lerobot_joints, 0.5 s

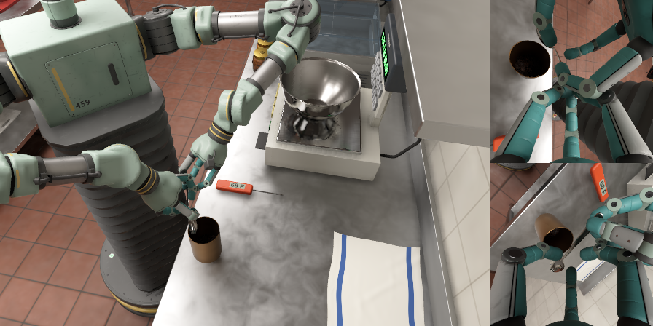R joints 108 14 -121 118 -114 37 -145, 421 74 194, 11 48 -87, 38 79 49, 30, tips 0 -23 133, 20 12 133, -20 11 133. L joints 107 53 -125 133 -95 33 -35, 365 101 202, 3 -64 -77, -13 -77 63, 0, tips 0 9 146, 4 -4 145, -6 -3 146. Torso joints 498. Camera 896 -75 912, -55 36 -76, 55 84 0
{"right_j1.pos": 108.4, "right_j2.pos": 14.5, "right_j3.pos": -121.0, "right_j4.pos": 117.6, "right_j5.pos": -113.7, "right_j6.pos": 37.5, "right_j7.pos": -145.1, "right_grip.pos": 21, "right_thumb_x.pos": 0.0, "right_thumb_y.pos": -23.3, "right_thumb_z.pos": 132.8, "right_index_x.pos": 19.6, "right_index_y.pos": 11.5, "right_index_z.pos": 133.0, "right_middle_x.pos": -19.6, "right_middle_y.pos": 11.3, "right_middle_z.pos": 132.7, "left_j1.pos": 107.1, "left_j2.pos": 53.1, "left_j3.pos": -125.4, "left_j4.pos": 133.5, "left_j5.pos": -94.9, "left_j6.pos": 33.2, "left_j7.pos": -34.7, "left_grip.pos": 0, "left_thumb_x.pos": 0.0, "left_thumb_y.pos": 9.0, "left_thumb_z.pos": 146.4, "left_index_x.pos": 4.4, "left_index_y.pos": -3.9, "left_index_z.pos": 145.4, "left_middle_x.pos": -6.0, "left_middle_y.pos": -3.3, "left_middle_z.pos": 146.0, "t1.pos": 498.1}

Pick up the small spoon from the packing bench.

{"right_j1.pos": 111.8, "right_j2.pos": 17.0, "right_j3.pos": -120.4, "right_j4.pos": 120.1, "right_j5.pos": -109.5, "right_j6.pos": 37.8, "right_j7.pos": -147.9, "right_grip.pos": 21, "right_thumb_x.pos": 0.0, "right_thumb_y.pos": -22.6, "right_thumb_z.pos": 132.9, "right_index_x.pos": 19.4, "right_index_y.pos": 11.5, "right_index_z.pos": 133.1, "right_middle_x.pos": -19.0, "right_middle_y.pos": 11.3, "right_middle_z.pos": 132.1, "left_j1.pos": 107.0, "left_j2.pos": 53.1, "left_j3.pos": -125.4, "left_j4.pos": 133.7, "left_j5.pos": -95.4, "left_j6.pos": 33.1, "left_j7.pos": -34.1, "left_grip.pos": 12, "left_thumb_x.pos": 0.0, "left_thumb_y.pos": -10.2, "left_thumb_z.pos": 134.9, "left_index_x.pos": -17.5, "left_index_y.pos": 9.5, "left_index_z.pos": 128.4, "left_middle_x.pos": 15.9, "left_middle_y.pos": 9.9, "left_middle_z.pos": 128.4, "t1.pos": 498.1}
